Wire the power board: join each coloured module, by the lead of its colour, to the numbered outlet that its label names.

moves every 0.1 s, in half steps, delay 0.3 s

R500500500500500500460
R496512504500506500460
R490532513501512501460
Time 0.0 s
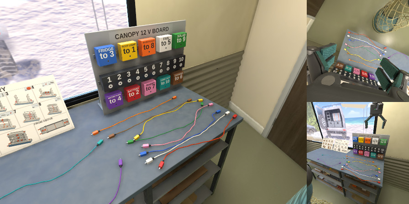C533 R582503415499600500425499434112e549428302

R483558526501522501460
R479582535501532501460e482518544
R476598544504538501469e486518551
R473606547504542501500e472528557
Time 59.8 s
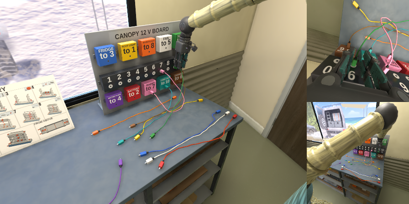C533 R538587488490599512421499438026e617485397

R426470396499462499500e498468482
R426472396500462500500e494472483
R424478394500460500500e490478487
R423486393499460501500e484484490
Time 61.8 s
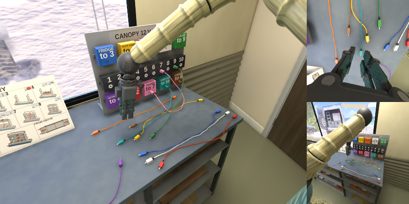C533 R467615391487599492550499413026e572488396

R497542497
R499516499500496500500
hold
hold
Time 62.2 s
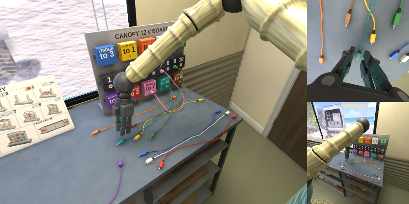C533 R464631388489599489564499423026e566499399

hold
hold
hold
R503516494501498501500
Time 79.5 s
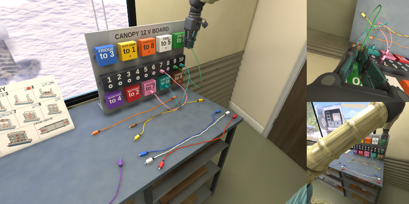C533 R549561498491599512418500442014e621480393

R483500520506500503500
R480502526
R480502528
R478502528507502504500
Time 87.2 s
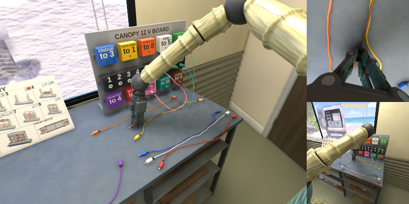C533 R476641414487599491555500416014e575508405

R499478501500510500500e508486497
R499450501500522500500e513462490
R501416501500534500500e520434480
R504392504500546500500e522418472
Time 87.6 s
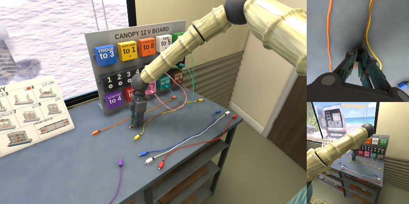C533 R476640414487599492552500415014e576507404

R510384510500552500500e528410466
R516390518499556501500e528414463
R526402528499556501500e530422464
R533412535499556499500e530430464
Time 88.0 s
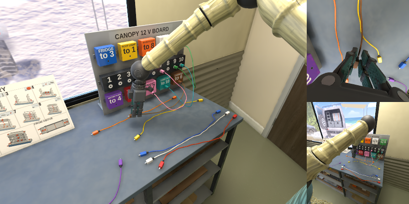C533 R477619416484599497523500403014e581490399

R541424544499556499500e530440467
R551438553500556500500e532450470
R565456568500556500500e537462477
R577474582500554500500e532476484
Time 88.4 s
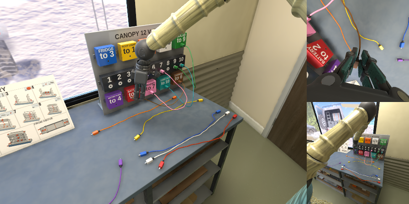C533 R484600423484599503480500402014e588475391

R581488589500552500500e528486491
R578496591501550499500e523494497
R568500593501548499500e513504504
R556502594501542499500
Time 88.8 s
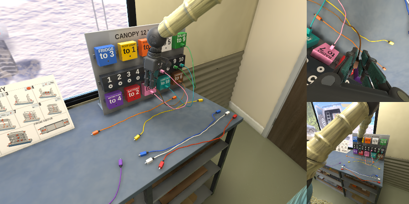C533 R500593440486599509443499418014e596469388

R532506582501530499500
R507508564501518499500
R496506535501508499500
hold
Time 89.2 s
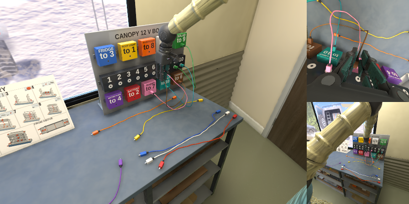C533 R512594460490599513421500439014e597472390

R499498499
hold
hold
hold
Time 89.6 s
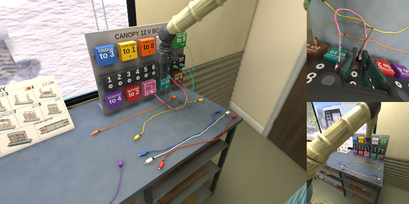C533 R511595464491599514418500442014e595474391

hold
hold
R489500506
R477502514
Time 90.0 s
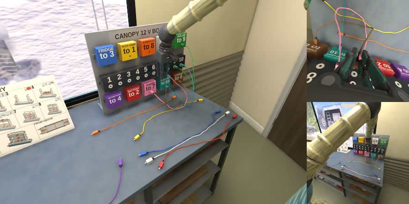C533 R511595464491599513419500442014e595474391

R473504519
R479502519501502501500
R486500514503502503500
R489498514503500503500
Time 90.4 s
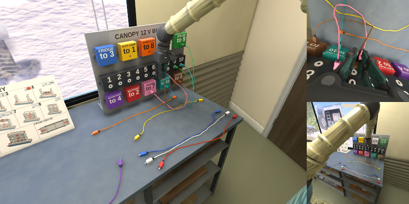C533 R507595467491599513419500442014e591476392

R485500518
R485502524504500501500
R482504527506500503500
R480504531
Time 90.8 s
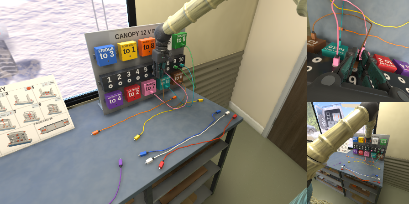C533 R506595469490599514418500442014e589478393

R480504531
hold
hold
R483506526511502508500e504500501
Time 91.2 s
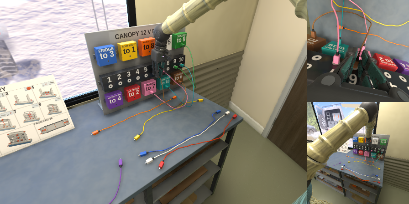C533 R505595470491599513419500442014e588479394

R482506527514500508500
R482504527513500510500
hold
hold
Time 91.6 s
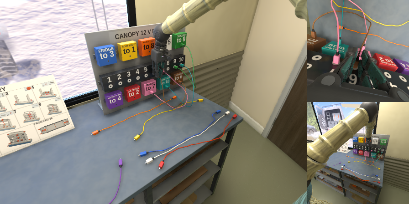C533 R505595470490598515419500442014e589479394

R492502511506500503500
R500500500501500501500
R501498496500500500500
hold
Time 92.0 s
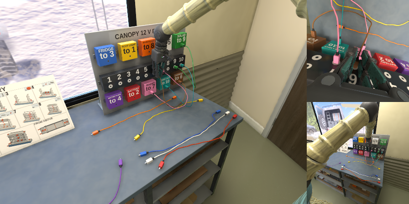C533 R505595470490598515419500442014e589478394

hold
R500498497500500500512
hold
hold
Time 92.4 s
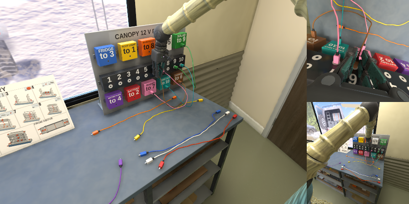C533 R505595470490598515419500442014e589477393

hold
R500498494
R499498496
hold
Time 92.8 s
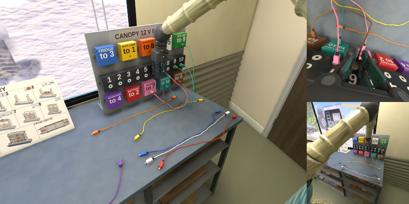C533 R505595470490598515419500442024e590477393

hold
R504478490500492500500
R506456475500482500500
R490442445500472500500e537470483
R467444417500466500500e527468479
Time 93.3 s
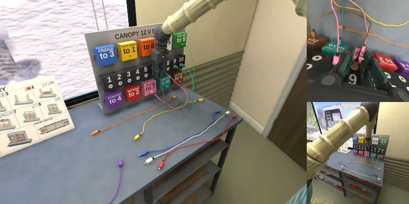C533 R505595470490598515419500441026e591476393

R446454401499462499500e511468477
R436462394499460499500e497472480
R430472394499458499500e487480485
R426480396499456499500e479488490
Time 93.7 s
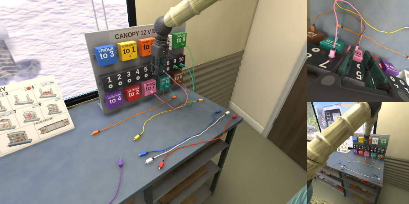C533 R501583456486598512434500425026e597469388

R419496400499456499500e467500499
R412512404500454500500e455512506
R408532417500452500500e442528513
R406550430499452499500e429544520
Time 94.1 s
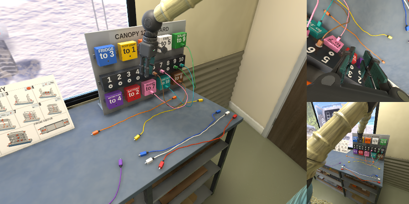C533 R486578434484599507460501408026e592466385

R406568447499454499500
R406580458500458500500
R409588467499460501500
R412592472499460501500
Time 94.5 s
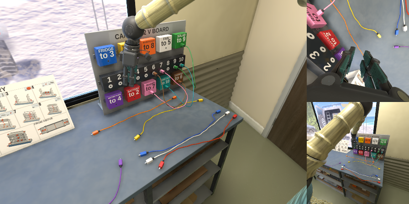C533 R467586417484599501495501400026e576474389

R415594478500460500500e417590519
R418594478501462501500e419592513
R422594479501462501500e422594507
R429592481501464501500e428592502
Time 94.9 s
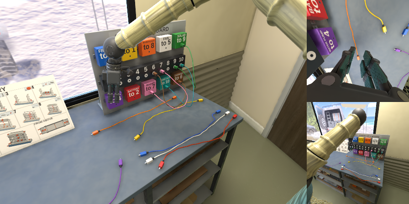C533 R448605410485599496525499403026e557491393

R448582485501470501500e445580502
R466568492501476501500
R484538499501486501500
R497514500
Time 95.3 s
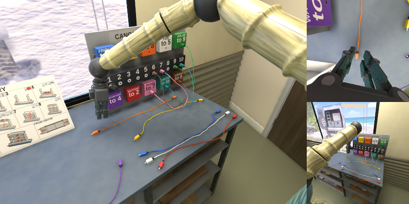C533 R431624405487599491551499414026e542510393

hold
hold
hold
hold
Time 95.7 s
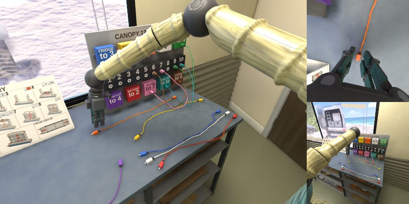C533 R428631404487599491558500419026e540514394

R500500500
hold
hold
R500500500
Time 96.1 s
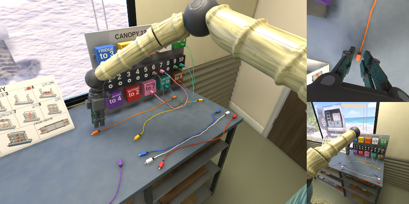C533 R428631404487599491558500419026e540514394

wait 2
R503518494500498500500
R503534491500496500500
R501540490
R500536494500498500500
R501530496
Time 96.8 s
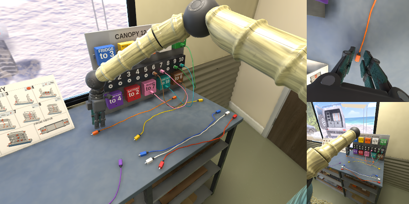C533 R429635403487599491559500420026e539516394

R500522497
R499514499
hold
R500506500500500500474
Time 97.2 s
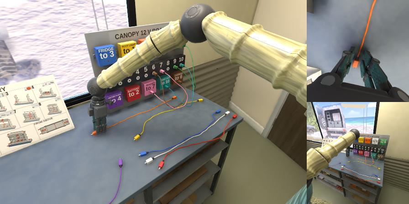C533 R429641403487599491560500420026e537520394

hold
hold
hold
hold
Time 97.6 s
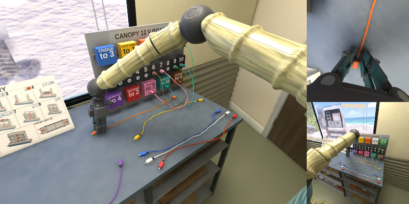C533 R429642403488599490560500420015e537520394

hold
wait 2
R499480499
R494452494e510472499
R481430473500504500500e500458489
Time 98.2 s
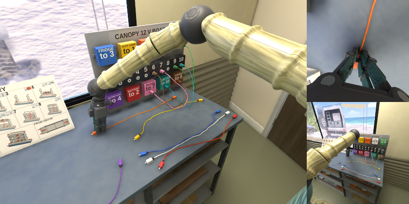C533 R429642403488599490560500420014e537520394

R467426451500510500500e484450476
R452448430500512500500e466458466
R444472420500512500500e452472461
R442484417499514499500e443480455
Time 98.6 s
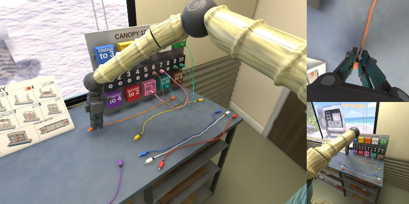C533 R425629397487599491557500418014e537512391

R442484420500516500500e443482452
R442484417500514500500
R443484415499514501500
R442484417499514501500
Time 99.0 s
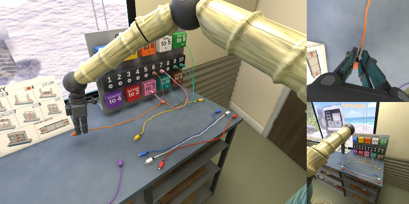C533 R413624380487599493548500412014e525507382

R443484415499514501500
R443484415500514500500e449492444
R443484418500514500500e449496444
R443486418500514500500e450496439
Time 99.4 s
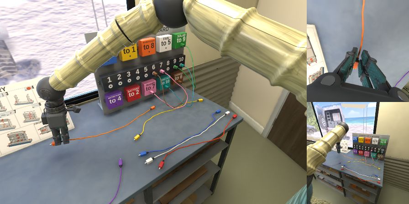C533 R401621362486599494539499408014e513503370

R449484424500516503500e457490441
R481476453500520503500e483472460
R518466493499524501500e514454489
R560466539499524501500e544444521
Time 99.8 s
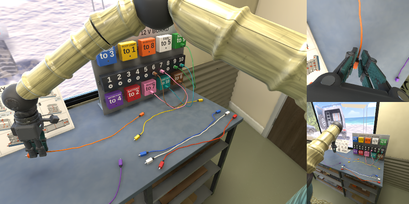C533 R389618345485599496528500404014e503502357

R585470573500520500500e564442541
R594472587499518499500e575446549
R594474587499518499500e577452548
R595474586499518499500e578454543
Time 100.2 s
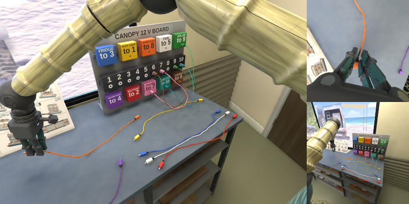C533 R399612351484599499511500401014e511490359

R595472586500518497500e579456539
R595472586500518497500e579460536
R594474587501518499500e579462534
R594474587500518500500
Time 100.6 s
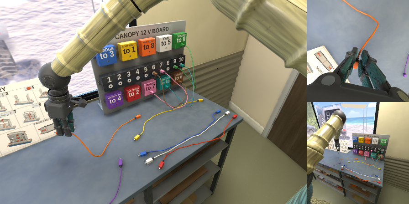C533 R419606369484599500497500400014e528480368

R594472584499518499500
R594474584500518497500
R592474586501518499500e581476524
R592472586501518499500e584480524
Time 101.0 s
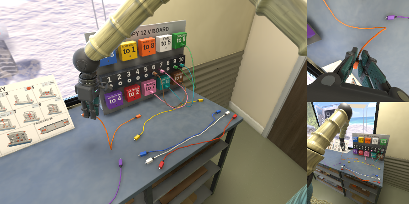C533 R440600388484599502484499401014e546472375

R595472586500518497500e582482519
R594474584499520499500e581484518
R592474586500520500500e579488517
R592474586501518499500e578490512
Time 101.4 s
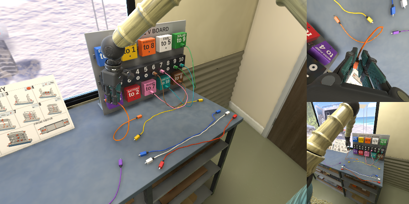C533 R460594406485599504470500404014e564467380

R594472584501518499500e576494511
R594472584501518499500e574496511
R592472586501518499500e571496508
R592474583499520499500e567500507
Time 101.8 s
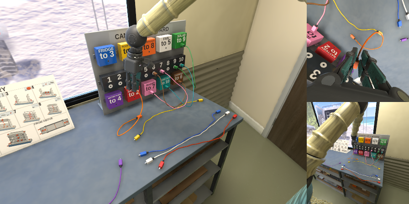C533 R480589425485599506457499410014e582466383

R591474584500520500500e565502505
R594474584501518499500e562506505
R592472586501518499500e559506505
R592474583501520499500e554510505
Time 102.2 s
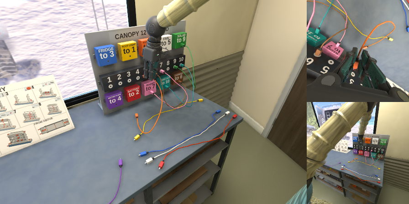C533 R500583443486599508445499417014e598466385

R591480584501520499500e547512507
R587494583501520499500e537518511
R578514580501522499500e523524517
R561546569501522499500e503532523
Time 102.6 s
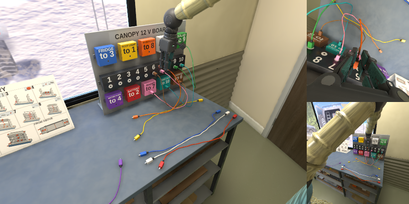C533 R520578462488599510433499426014e611468387

R540568556501522499500e487538527
R519572535501518499500
R503562517501512499500
R496536504500506500500
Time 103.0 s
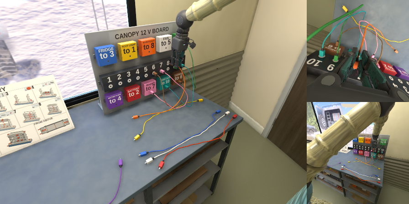C533 R534586477490599512422500437014e613475392

R497512500
hold
hold
hold
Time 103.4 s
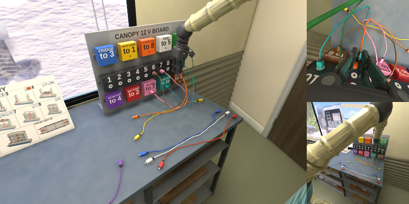C533 R535595480491599512419500442014e610479394

hold
hold
hold
R497498497
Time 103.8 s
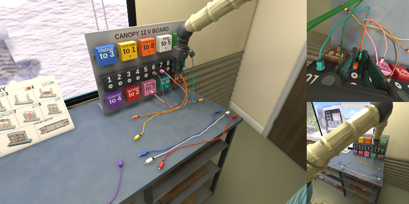C533 R535595480491599512419500442014e610479394

hold
hold
R500498497
hold
R497498500
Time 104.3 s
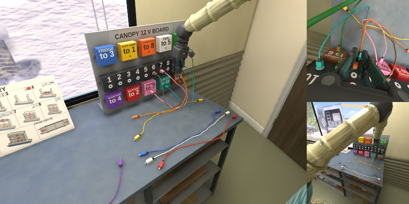C533 R534595480491599512419500442014e609479394

R486498506
R476498513501502499500
R475500517503502500500
R477500517
R485498516
R489500514503500503500
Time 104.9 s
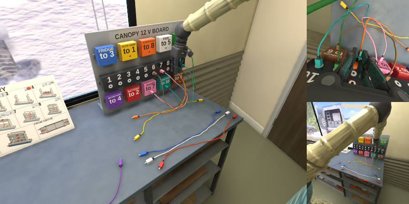C533 R531595482491599512418500443014e605480395

R487498516
R486498520504500501500
R483500526506500503500
R480500528507500504500
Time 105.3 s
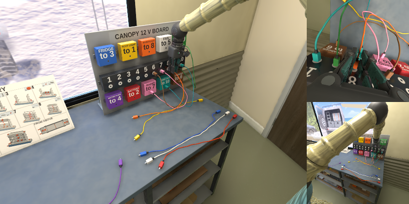C533 R529595485490599513418500442014e603482397

R482500527
R483500523
hold
hold
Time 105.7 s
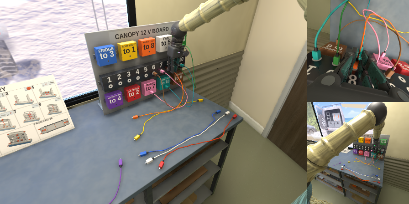C533 R528595486491599513419500442014e601484397

R492500509506500503500e510498499
R500498497501500501500
R503498494
hold
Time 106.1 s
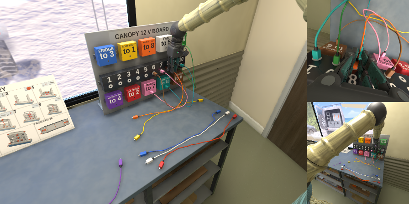C533 R528595486491599513419500442014e602484397

R497498494500500500500
R500498494
R501498496
R503498494500500500512
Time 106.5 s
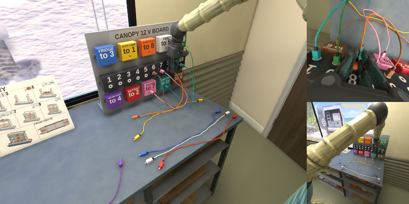C533 R528595486491599513418500442014e602483397

hold
hold
R497498497
hold
